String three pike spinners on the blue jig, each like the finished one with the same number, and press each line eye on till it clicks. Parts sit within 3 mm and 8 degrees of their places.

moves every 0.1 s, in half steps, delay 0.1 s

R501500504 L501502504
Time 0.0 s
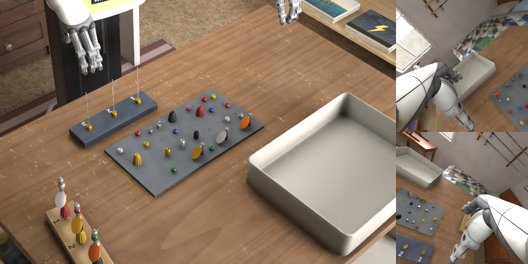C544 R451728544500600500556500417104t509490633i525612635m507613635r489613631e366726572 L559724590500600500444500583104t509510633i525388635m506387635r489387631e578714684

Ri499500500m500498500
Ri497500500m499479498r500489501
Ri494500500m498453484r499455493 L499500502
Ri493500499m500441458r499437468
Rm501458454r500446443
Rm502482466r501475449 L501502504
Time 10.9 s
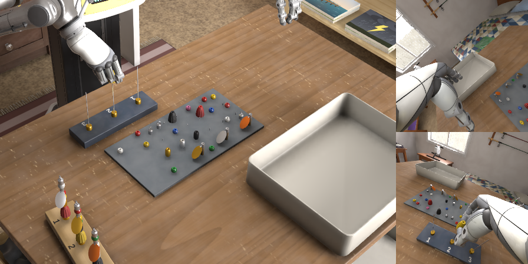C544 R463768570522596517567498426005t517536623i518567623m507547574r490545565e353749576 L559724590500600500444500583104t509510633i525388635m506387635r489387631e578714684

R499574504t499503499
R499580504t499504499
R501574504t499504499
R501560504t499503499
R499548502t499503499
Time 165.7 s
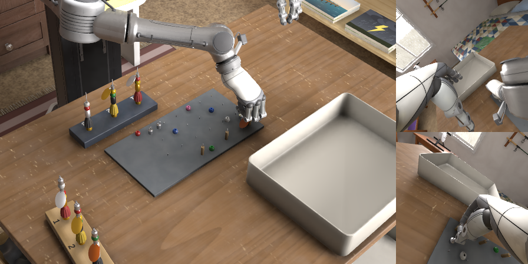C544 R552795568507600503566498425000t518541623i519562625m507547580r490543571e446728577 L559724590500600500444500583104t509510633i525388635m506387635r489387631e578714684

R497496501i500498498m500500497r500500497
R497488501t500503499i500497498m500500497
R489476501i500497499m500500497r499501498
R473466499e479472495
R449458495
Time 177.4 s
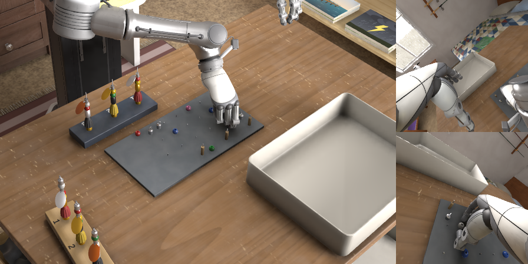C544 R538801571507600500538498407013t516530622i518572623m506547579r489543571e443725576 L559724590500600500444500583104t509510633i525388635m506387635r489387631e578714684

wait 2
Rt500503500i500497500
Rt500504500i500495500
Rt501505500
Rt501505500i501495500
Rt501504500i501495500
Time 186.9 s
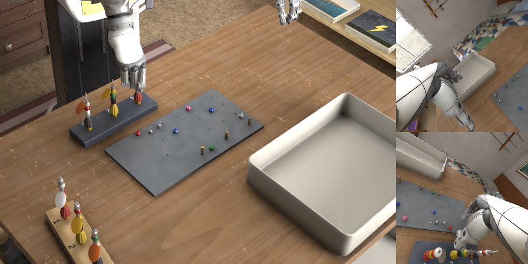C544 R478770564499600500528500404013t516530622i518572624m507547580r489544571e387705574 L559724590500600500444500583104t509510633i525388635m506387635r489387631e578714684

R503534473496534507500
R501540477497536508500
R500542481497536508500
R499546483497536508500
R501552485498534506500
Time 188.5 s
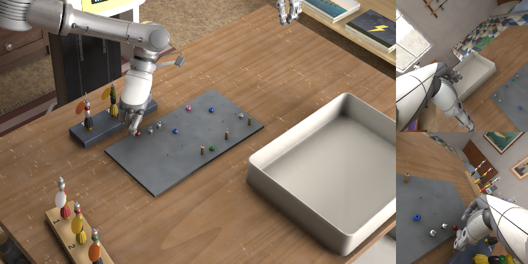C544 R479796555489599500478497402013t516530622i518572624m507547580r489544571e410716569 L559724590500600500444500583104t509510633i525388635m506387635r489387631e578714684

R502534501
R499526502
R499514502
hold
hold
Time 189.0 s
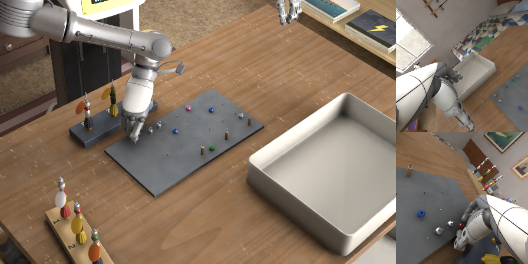C544 R480801555489599499478497402013t516530622i518572624m507547580r489544571e412719568 L559724590500600500444500583104t509510633i525388635m506387635r489387631e578714684

hold
Rt500501500i500498500
Rt501505500i501495500
hold
Ri501495500
Rt500504500i500495500
Rt501504500
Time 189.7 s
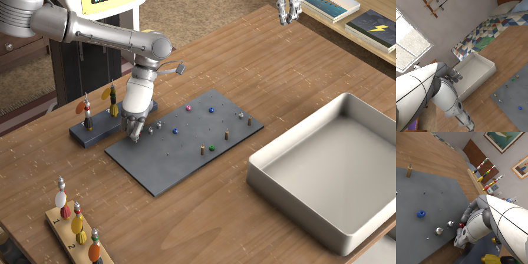C544 R480801555489599499478497403006t517535622i519567623m507547580r489544571e412719568 L559724590500600500444500583104t509510633i525388635m506387635r489387631e578714684

Ri500496500
Rt501504500i501496500
Rt500501500i500498500
Rt500502499i500498499m500500497r500500498
Rt500503499i500496499r500500497
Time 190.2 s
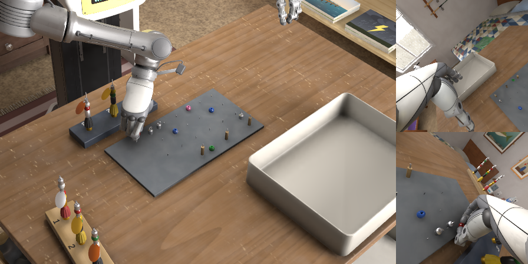C544 R480801555489599499478497403002t518538622i519565624m507547580r489544571e412719568 L559724590500600500444500583104t509510633i525388635m506387635r489387631e578714684

R497496503m500500496r500500497
R497484503m500500497r500500497
R499462502500494500500
R499444504500486500500
R494438504500476500500
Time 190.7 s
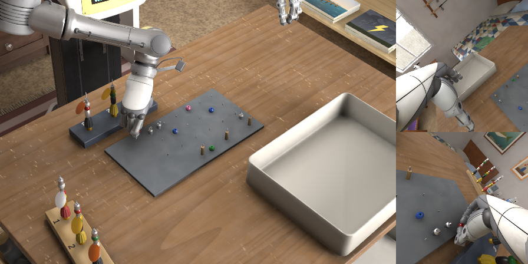C544 R480795555489599499481497402002t518538622i519564624m507547575r489544567e409715569 L559724590500600500444500583104t509510633i525388635m506387635r489387631e578714684

R494440506500468500500
R491446508500466500500e451464513
R491450508500464500500t500503499m500501499r500501499e449468512
R490454509500464500500e447476512
R488456511502466501500
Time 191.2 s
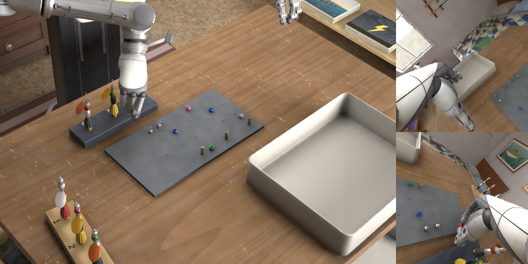C544 R478780556490599496512497401002t518538622i519564624m507547574r489544566e396706572 L559724590500600500444500583104t509510633i525388635m506387635r489387631e578714684

R485458514502466501500
R482460515501464498500
R479462518501464498500
R476462519500466500500
R475462525500466500500
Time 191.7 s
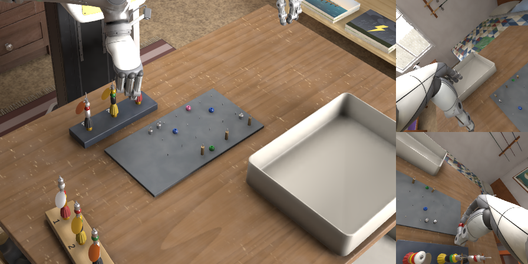C544 R474770560491599493541497409002t518538622i519564624m507548574r489545566e383704575 L559724590500600500444500583104t509510633i525388635m506387635r489387631e578714684

R469468530500466500500
R461478535502468501500
R458492536502474501500
R469508528503486499500
R483522518
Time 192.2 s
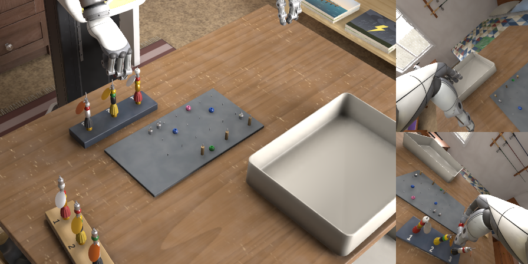C544 R465762567493599490566497425002t518538622i519564624m507548574r489545566e365705580 L559724590500600500444500583104t509510633i525388635m506387635r489387631e578714684

R495520509
hold
hold
hold
hold
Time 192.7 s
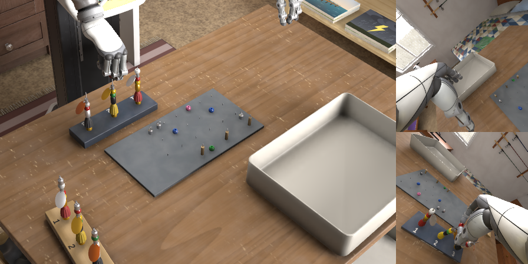C544 R463765569494599492567498426002t518538622i519564624m507548574r489545566e363707581 L559724590500600500444500583104t509510633i525388635m506387635r489387631e578715684

R499502502
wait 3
R501502503
R501504503
R501508503
R499510502
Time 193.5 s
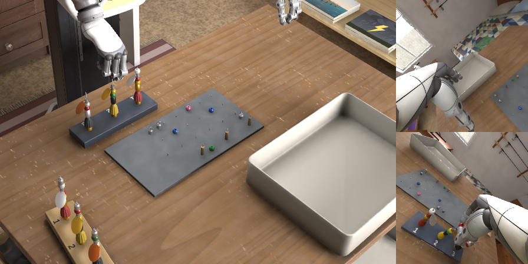C544 R463766569494599492567498426002t518538622i519564624m507548574r489545566e363707580 L559724590500600500444500583104t509510633i525388635m506387635r489387631e578714684

R499510502
R499508502e504494501
R501506503
R501504504
hold
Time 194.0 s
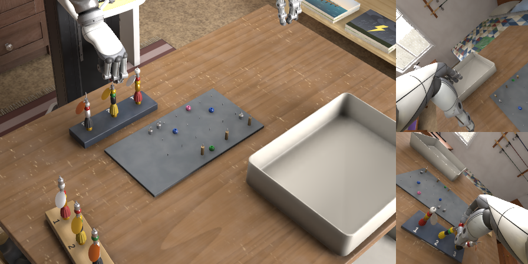C544 R463768569494599492567498426002t518538622i519564624m507548574r489545566e363706580 L559724590500600500444500583104t509510633i525388635m506387635r489387631e578714684

hold
hold
R499512502
R499520502
R499522502
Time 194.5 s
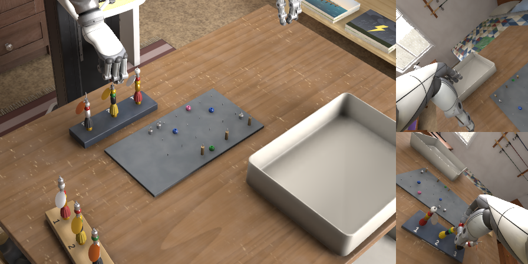C544 R463770569494599492567498426002t518538622i519564624m507548574r489545566e364707580 L559724590500600500444500583104t509510633i525388635m506387635r489387631e578714684

R499516502
hold
R501504504
hold
hold
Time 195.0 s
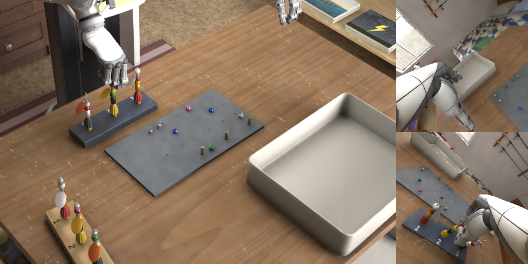C544 R463772569494599492567498426002t518538622i519564624m507548574r489545566e364708579 L559724590500600500444500583104t509510633i525388635m506387635r489387631e578714684

R499500502
hold
hold
R499502502t500501500i500499499
Rt500499500i500501500
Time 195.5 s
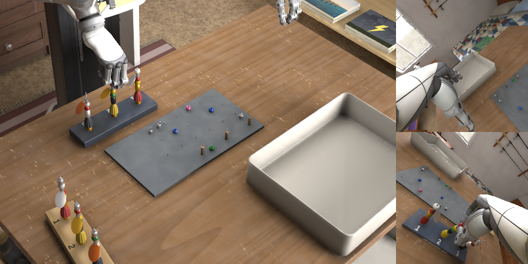C544 R463772569494599492567498426002t518538622i519564624m507548574r489545566e364708579 L559724590500600500444500583104t509510633i525388635m506387635r489387631e578715684

hold
Rt500499500i500501500
Rt500499500i500501500
Rt500498500i500502500
Rt499495500i499505500m500500501r500500501
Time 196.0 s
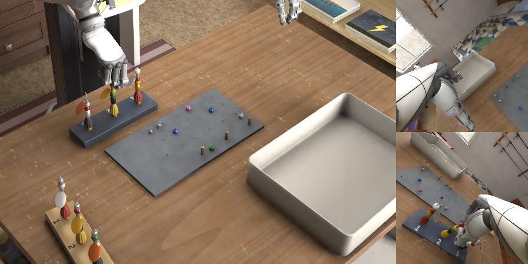C544 R463772569494599492567498426005t517536622i519566624m507548574r489545566e364708579 L559724590500600500444500583104t509510633i525388635m506387635r489387631e578714684

Rt499495500i499505500m500500503r500499503
Rm500499505r500499504
Rr500499504
R499496502t500499500m500500502
R501488503m500500502r500500502
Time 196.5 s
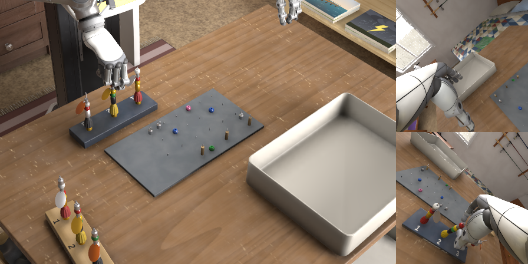C544 R463772569494599492567498426012t516531622i518571624m507547578r489544570e364708579 L559724590500600500444500583104t509510633i525388635m506387635r489387631e578715684

R504472501498498499500
R509456499
R526454492500496500500
R548468483499494502500
R570488473499492502500
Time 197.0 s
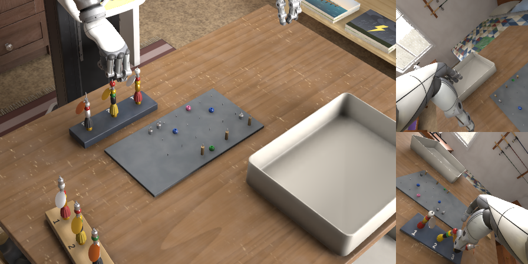C544 R467763568494599491569497428013t516530622i518572624m507547580r489544571e368705579 L559723590500600500444500583104t509510633i525388635m506387635r489387631e578714684

R586508466500488500500e574498475
R591526463501486498500
R590534465499484497500
R589542467498484499500
R587546466498484499500
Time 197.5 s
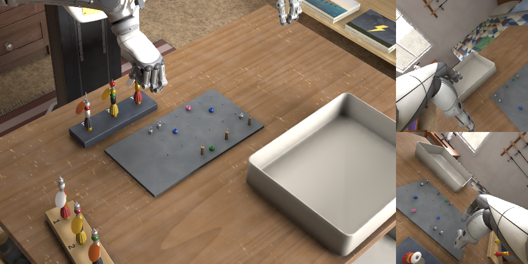C544 R490767558495599491577499436013t516530622i518572624m507547580r489544571e389709572 L559724590500600500444500583104t509510633i525388635m506387635r489387631e578714684

R586550466499484497500
R583554467499484497500
R583558467499484497500
R581560468497486497500
R573560472497488497500e571546495
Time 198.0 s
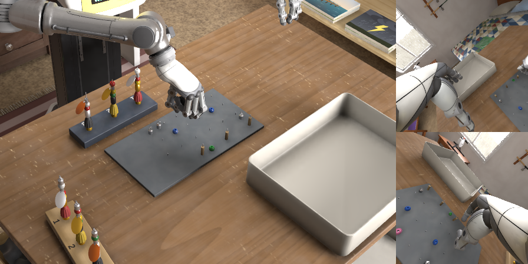C544 R514781548495599491586499448013t516530622i518572624m507547580r489544571e410721567 L559724590500600500444500583104t509510633i525388635m506387635r489387631e578714684

R563556475499490497500e564544498
R546548482499494497500
R527540490
R510526495
R500512500
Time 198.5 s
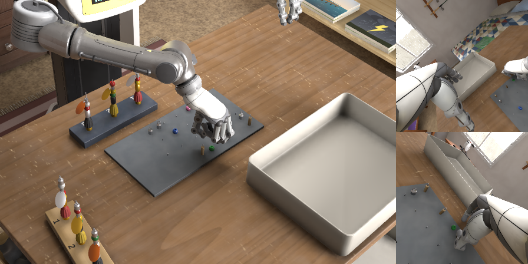C544 R527793543497599490589498454013t516530622i518572624m507547580r489544571e420729567 L559724590500600500444500583104t509510633i525388635m506387635r489387631e578714685

hold
R497502501
hold
R499502502
hold
R499506504
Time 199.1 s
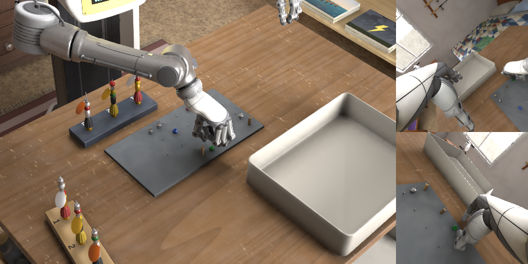C544 R527794543497599490588498453013t516530622i518572624m507547580r489544571e421730567 L559724590500600500444500583104t509510633i525388635m506387635r489387631e578714685

R501516504
R501526504
R499534504
R499528504
R499518504
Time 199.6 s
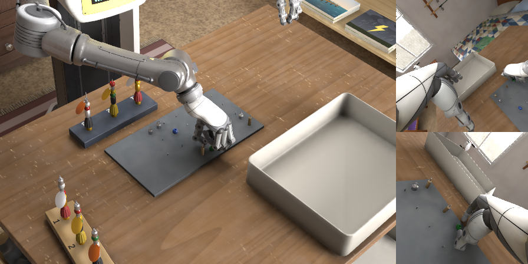C544 R527799543497599490588498453013t516530622i518572624m507547580r489544571e421732567 L559724590500600500444500583104t509510633i525388635m506387635r489387631e578714685

R499508502
hold
hold
hold
Rt501504500i501496500
Rt501505500i501495500
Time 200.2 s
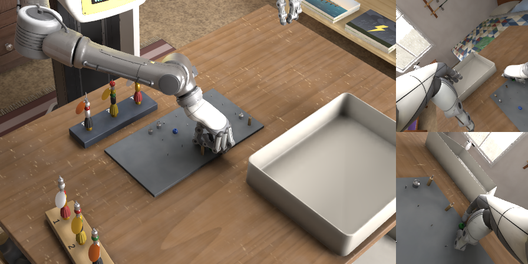C544 R528801543497599490588497453013t516530622i518571624m507547580r489544571e422733567 L559724590500600500444500583104t509510633i525388635m506387635r489387631e578714684

hold
Rt501505500i500495500
Rt501504500i500496500
Rt501504500i500496500
Rt500501500i500498500
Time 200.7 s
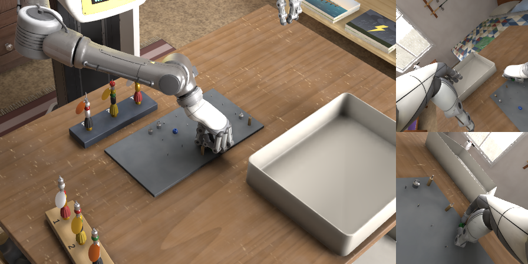C544 R528801543498599490588497453003t517537622i518566623m507547580r489544571e422733567 L559724590500600500444500583104t509510633i525388635m506387635r489387631e578714684

Rt500502499i500498499m500500499r500500499
R497500503m500500497r500500497
R497490503t500503499i500497499
R492466504m500500497r500500497
R484442505500502500500m500500497r500501497
R461428508500506500500
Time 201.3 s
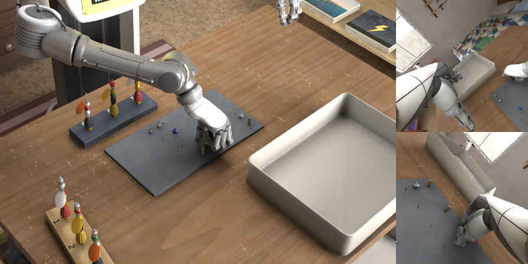C544 R527796543497599490588497453002t518538622i519565623m507547576r489544568e420729567 L559724590500600500444500583104t509510633i525388635m506387635r489387631e578714684

R437422512500510500500
R417428514500512500500
R406438515502512501500
R401448517502514501500
R399454518501516503500e414456517
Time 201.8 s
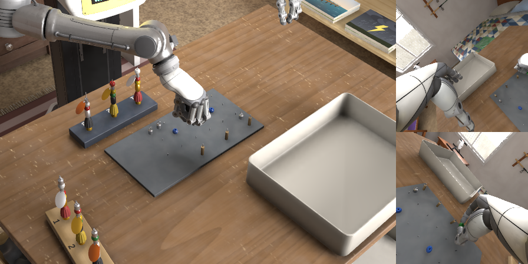C544 R510779546497599490584497446002t518538622i519565623m507547575r489545566e403718567 L559724590500600500444500583104t509510633i525388635m506387635r489387631e578714685

R395460517501516503500
R392464518501516503500
R392470518501516503500
R392474518501514503500
R390476520501514503500
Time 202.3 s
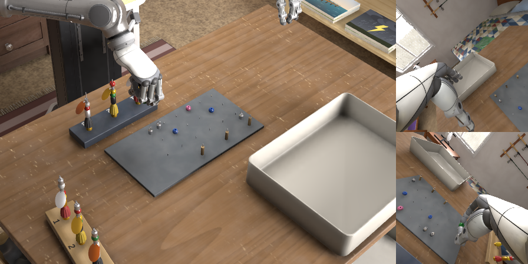C544 R482768550496599490575497434002t518538622i519565623m507547575r489545566e378710573 L559724590500600500444500583104t509510633i525388635m506387635r489387631e578714684

R390480520501514503500
R397486518501510503500
R410494516501508503500
R432504513
R459514509
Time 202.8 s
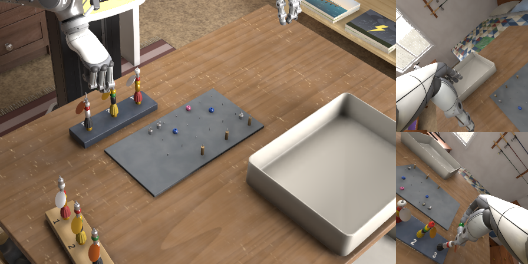C544 R454763555495599491568497427002t518538622i519565623m507547575r489545566e353710584 L559724590500600500444500583104t509510633i525388635m506387635r489387631e578714684

R479516506
R492510504500502500500
hold
hold
hold
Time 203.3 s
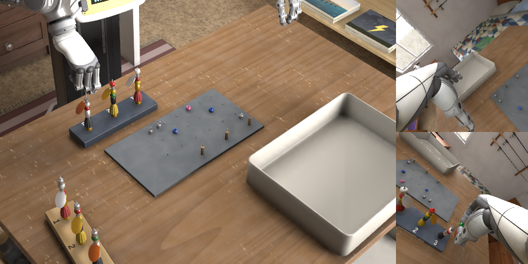C544 R448766556494599491567497426002t518538622i519565623m507547575r489545566e347712587 L559724590500600500444500583104t509510633i525388635m506387635r489387631e578715684

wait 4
R501502503
R501504503
R501508503
R501508503
R499508504
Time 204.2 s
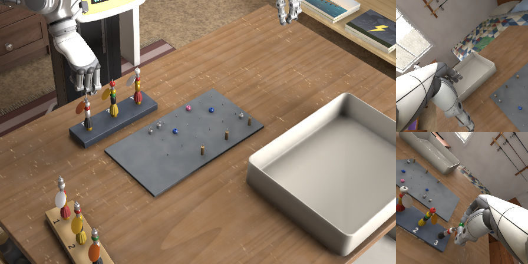C544 R448767556494599491567497426002t518538622i519565623m507547575r489545566e348712587 L559724590500600500444500583104t509510633i525388635m506387635r489387631e578714684

R499508504
R499506502
R501504503
hold
hold
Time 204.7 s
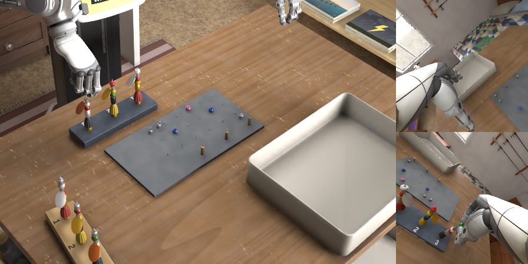C544 R448768556494599491567497426002t518538622i519565623m507547575r489545566e347712587 L559724590500600500444500583104t509510633i525388635m506387635r489387631e578714684

hold
R499512502e504494499
R499522502
R501520504
R501516504
hold
